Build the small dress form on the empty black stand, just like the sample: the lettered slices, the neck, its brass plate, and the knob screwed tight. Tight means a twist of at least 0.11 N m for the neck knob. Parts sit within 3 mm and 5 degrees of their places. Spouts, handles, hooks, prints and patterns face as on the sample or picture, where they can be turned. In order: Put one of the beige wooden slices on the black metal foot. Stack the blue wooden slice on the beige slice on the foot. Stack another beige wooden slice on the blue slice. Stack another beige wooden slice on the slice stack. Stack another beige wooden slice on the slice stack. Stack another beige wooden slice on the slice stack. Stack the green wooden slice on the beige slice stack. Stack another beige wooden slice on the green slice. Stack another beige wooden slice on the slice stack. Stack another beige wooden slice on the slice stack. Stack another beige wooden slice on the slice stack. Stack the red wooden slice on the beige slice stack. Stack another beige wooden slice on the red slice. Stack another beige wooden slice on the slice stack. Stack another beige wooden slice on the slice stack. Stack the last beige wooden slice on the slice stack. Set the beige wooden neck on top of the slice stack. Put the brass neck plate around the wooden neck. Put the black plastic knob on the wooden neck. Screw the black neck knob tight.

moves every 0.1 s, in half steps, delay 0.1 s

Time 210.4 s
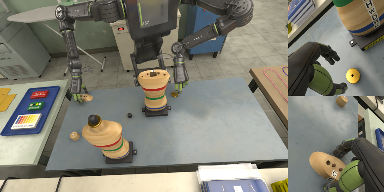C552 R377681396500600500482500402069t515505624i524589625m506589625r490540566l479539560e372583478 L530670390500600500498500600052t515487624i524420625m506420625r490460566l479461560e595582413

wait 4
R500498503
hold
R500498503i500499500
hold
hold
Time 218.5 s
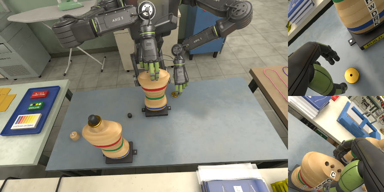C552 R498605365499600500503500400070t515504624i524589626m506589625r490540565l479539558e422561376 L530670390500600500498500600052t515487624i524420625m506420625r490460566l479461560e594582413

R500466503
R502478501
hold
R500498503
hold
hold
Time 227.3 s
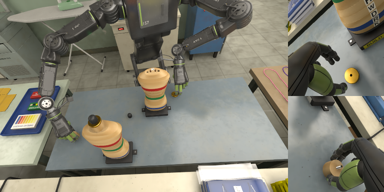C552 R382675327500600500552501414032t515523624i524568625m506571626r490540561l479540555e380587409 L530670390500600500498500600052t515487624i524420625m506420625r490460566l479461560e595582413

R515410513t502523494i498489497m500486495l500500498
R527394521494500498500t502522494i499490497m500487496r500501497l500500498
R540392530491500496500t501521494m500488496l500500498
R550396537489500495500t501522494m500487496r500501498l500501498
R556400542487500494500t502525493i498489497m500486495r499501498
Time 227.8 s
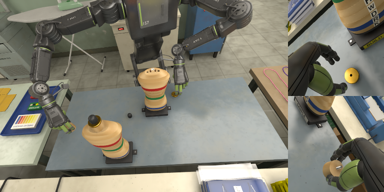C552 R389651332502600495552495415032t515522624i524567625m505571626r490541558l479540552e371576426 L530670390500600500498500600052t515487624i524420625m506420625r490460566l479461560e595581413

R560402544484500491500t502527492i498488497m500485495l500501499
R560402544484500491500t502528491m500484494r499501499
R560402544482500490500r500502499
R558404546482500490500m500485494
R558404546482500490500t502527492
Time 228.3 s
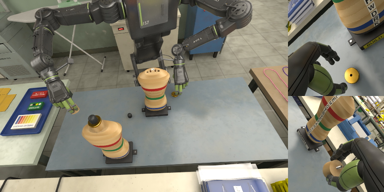C552 R403627342508598481551479416031t515523624i524567625m506571626r490542556l478542551e367571442 L530670390500600500498500600052t515487624i524420625m506420625r490460566l479461560e595581413

R560402544482500490500
R560402544482500490500t501525493m500485495
R558404543482498490500t501524493i498489497m500486495
R558404543483498493500t501523493
R560404544483500493500t501523494i498490497m500487496e503504531
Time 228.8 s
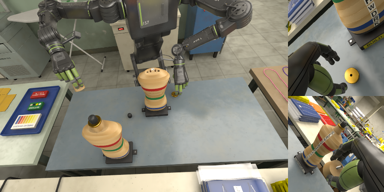C552 R421598355517591463549460422032t515522624i524567625m506571626r490543556l478542551e367567459 L530670390500600500498500600052t515487624i524420625m506420625r490460566l479461560e594581413

R558404543486500492500
R556406542489500492500
R549420534492500494500
R536442525493500495500t502524493m500487495
R523464516
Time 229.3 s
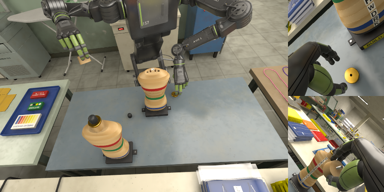C552 R435575365521586453546449427032t515522624i524567625m506570626r490543556l478542551e368568461 L530670390500600500498500600052t515487624i524420625m506420625r490460566l479461560e594582413

Rt502525493i498489497m500486495
Rt501519495i499492498m500489496
R502498501
Rt501520495
R511498495500502500500
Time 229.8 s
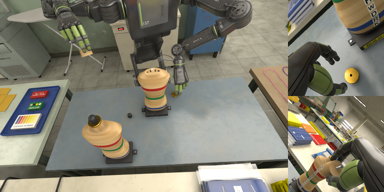C552 R437572366522585453546448428032t515522624i524567625m506570626r490543556l478542551e368568460 L529670390500600500498500600052t515487624i524420625m506420625r490460566l479461560e594582413

R521498483504508498500
R539498469512516496500
R555498453517526493500
R564500450522536489500
R569502458524540487500t502522495i498491498m500488496e558546304
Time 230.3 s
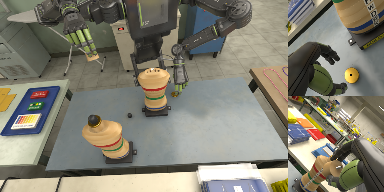C552 R448573357519590461529457415032t515522624i524567625m506570626r490543556l478542551e370571430 L530670390500600500498500600052t515487624i524420625m506420625r490460566l479461560e594582413

R569504470524542490500t502526493i498489497m500486495e580528322 Le497498498
R571506486525544493500t503529491i498488496m500485494e600506343
R571508503525546496500t502528491e606484369 Le498500499
R570514515524546497500e600466399
R566516521523544499500e591440429
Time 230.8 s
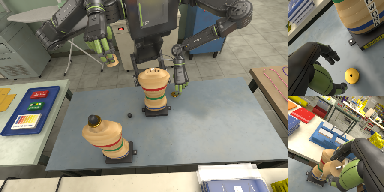C552 R464575353514596475492476403031t515522624i524567625m506570625r490543556l478542551e389573395 L530670390500600500498500600052t515487624i524420625m506420625r490460566l479461560e594581413

R561516528522544500500e576408458
R556518534520544502500e571388479
R557520537520544502500e578390489
R560522540519544504500t502526492i498488497m500485495e592406491
R563524542518544505500e601426492
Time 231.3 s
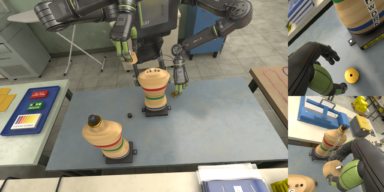C552 R481582363505600493449496414031t515522624i524567625m506570625r490543556l478542551e417544383 L530670390500600500498500600052t515487624i524420625m506420625r490460566l479461560e594581413

R561524542517538504500e596444496
R549518534510526502500e572460501
R530512523506514502500t502525493i498489497m500486495e545472505
R511504512
Rt501519495i498492498m500488496
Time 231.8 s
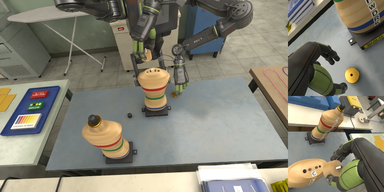C552 R492587370501600501431501427032t515522624i524567625m506571626r490543556l478542551e434534384 L530670390500600500498500600052t515487624i524420625m506420625r490460566l479461560e594581413

R499498502t501516496i499493498m500490496
Rt501517496
Rt501518496m500489496
Rt502521495i498491498m500488496
Lt500502500i499497500m500502499
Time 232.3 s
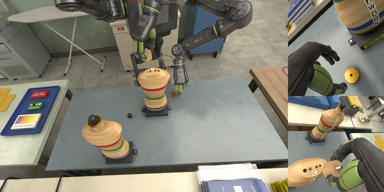C552 R492587370501600502432502427032t515522624i524567625m506571625r490543556l478542551e434534383 L530670390500600500498500600052t515487624i524420625m506420625r490460566l479461560e594581413

Lt500509501i497490501m499516491
Lt500517500i495482500m499529475
Lt500521498i494483499m500531459
Lt500516498i494486498m501519465
Li496492498
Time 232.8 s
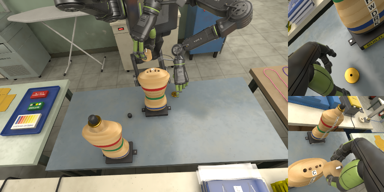C552 R492587370501600502432502427032t515522624i524567625m506571625r490543556l478542551e434534383 L530670390500600500498500600067t515509624i517398625m505455585r490460566l479461560e594581413

Lm501502493
Lm500500495
Lt500494501i500503501m500500495
R505504496e506494502 Lt500489501i500512502e507508505
R512514489e514486508 Lt500486500m500500499e509516509
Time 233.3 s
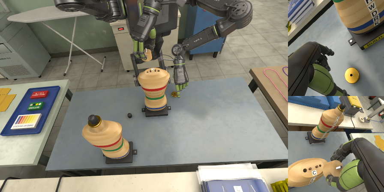C552 R492588370501600502432502427032t515522624i524567625m506571625r490543556l478542551e434533384 L530670390500600500498500600063t515506624i515399625m506457574r490460566l479461560e594582413

R521526483499498502500e523482509 L500500500t500488497i500513497
R527536479499496502500e533482508 L500502503t500489490i500511491e509516509
R521534483t502523494e529482508 Lt500493491i500511487e509514509
R510530492t502525493i499489497m500486496e518492503 Lt500498495i500504492
R501522498t502528492i498488497m499485495 Lt500497493i500502494
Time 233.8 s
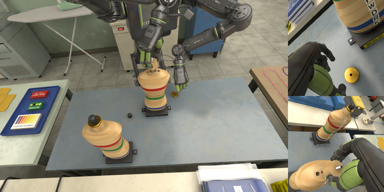C552 R498596365500600501433501426032t515522624i524567625m506571625r490543556l478542551e441529386 L530670390500600500498500600037t515490615i515419614m506457574r490460566l479461560e596585415

R499516502t502522494i498491497m499487496 L499500502t500494496i500503499m500500499
R498514503t502520495i498492498m500488496 Lt500498497i500501498m500499500
R498514503 L499500502t500497500i500503500
R499514502t501520495 L499500502t500501498i500499498
R500516503t501523493i499490497m500487495 Lt500499500i500502500m500500499
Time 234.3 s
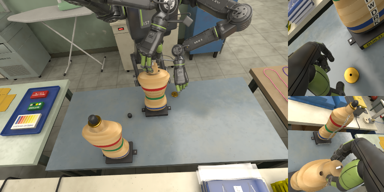C552 R497600365500600501433501426032t516522624i523568625m506571626r490543556l478542551e442531385 L530671390500600500498500600032t515485611i515421611m506456574r490460566l479461560e596585415

R499520504t501526493i499488497m500485495 L500500500t500501499i500498499m500501500
R499522504t502529491i498486496m499483494 Lt500501499
R500518503t503531490
Ri498485496 L499500502
hold
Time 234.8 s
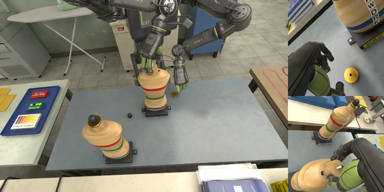C552 R497602365501600500433501426031t515523624i524567625m505571625r490543556l478542551e442532384 L530671390500600500498500600033t515486609i515419610m506457574r490460566l479461560e596586415

hold
hold
Rt503529491i497487496m500484495
hold
Rt503527492
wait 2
R501506506t502517496i499492498m500491497 L492516504
R502498504500500500500t500503500i500499500m500498500 L485536507
R502496504t500498500i500502500m500501500 L488550506
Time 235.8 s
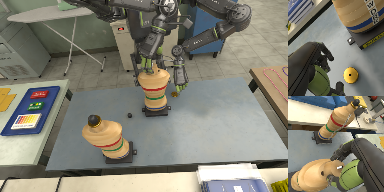C552 R497602365500600501433501426031t515523624i524567625m505571625r490543556l478542551e442532384 L529672390500600500498500600033t515486609i515419610m506457574r490460566l479461560e595587415

Rt500496500i500503500m500503500 L495552504
R502498504t500493500i500509500m500507500r500499501l500499501 L498546503e497550515
Rt500490500i499514500m501511500r500499502 L499536504e503542517
Rt500494500i500510500m501508500r500498506l501498505 L500520503
R499494502m501503500r500499504l501499504
